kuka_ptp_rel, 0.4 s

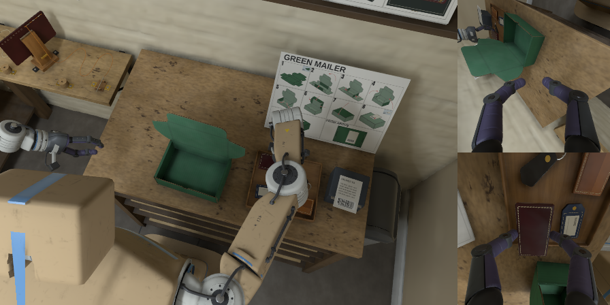R joints 86 20 -108 40 -73 15 -71, 503 -322 935, -1 5 -100, -100 -5 0, 53, tips 0 -35 146, 0 34 147. L joints 47 80 -57 134 -41 0 74, 340 226 1061, 35 -66 -67, -31 59 -74, 28, tips 0 23 146, 0 -22 147. Torso joints 605. Base. Camera 21 -300 2073, 38 11 -92, 28 -96 0

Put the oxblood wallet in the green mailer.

R: PTP_REL {A1 0.07, A2 0.62, A3 0.57, A4 1.32, A5 -0.14, A6 -0.72, A7 0.54}
R: GRIP(37.9)
L: GRIP(28.2)
